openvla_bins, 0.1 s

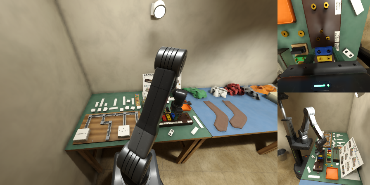R 296 196 790, 0 79 61, 9 60 -79, 57. Base. Camera 704, 0 -79 -61

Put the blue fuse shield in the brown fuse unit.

128 130 129 128 128 128 119 128 128 128
